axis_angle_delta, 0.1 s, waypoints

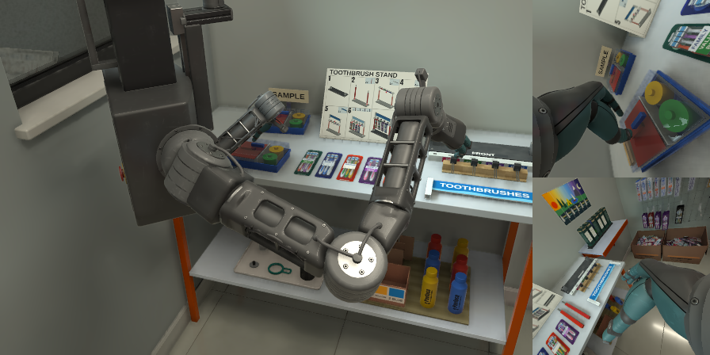R 606 -186 342, 18 74 -65, 86 -44 -27, 96, tips 15 -12 123, 21 106 124, 4 106 125, -13 107 122. L 381 483 106, -42 41 -81, -67 -74 -2, 17, tips 17 -24 125, 15 -70 125, 6 -43 74, -10 -40 66. Base. Camera -86 -1053 871, 26 82 -51, 94 -33 -6

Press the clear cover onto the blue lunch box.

right position: 0.0 0.0 -0.1
left position: -2.3 -1.0 3.5; rotation: 0.38 0.78 0.50 0.1; gripper: 1.7; thumb: -0.3 0.0 0.0; index: 0.0 0.1 0.0; middle: 0.0 0.0 0.0; ring: 0.0 0.0 0.0
base: 0.0 0.0 0.0
